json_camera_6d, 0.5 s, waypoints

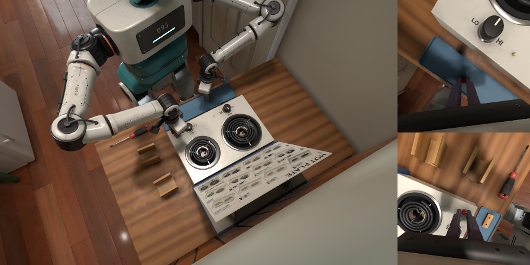R -100 4 1021, 2 38 93, -69 -67 28, 17. L 41 -173 1158, 2 38 92, -28 89 -36, 14. Base. Camera 1809, -1 -38 -93
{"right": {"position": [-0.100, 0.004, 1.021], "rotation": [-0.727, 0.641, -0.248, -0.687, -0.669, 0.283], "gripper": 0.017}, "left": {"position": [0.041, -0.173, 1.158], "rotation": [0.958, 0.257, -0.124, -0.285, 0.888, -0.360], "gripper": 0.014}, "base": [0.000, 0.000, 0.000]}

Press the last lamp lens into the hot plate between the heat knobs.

{"right": {"position": [-0.101, 0.000, 1.011], "rotation": [-0.726, 0.641, -0.248, -0.688, -0.668, 0.284], "gripper": 0.020}, "left": {"position": [0.041, -0.176, 1.148], "rotation": [0.960, 0.253, -0.123, -0.281, 0.889, -0.361], "gripper": 0.000}, "base": [0.000, 0.000, 0.000]}
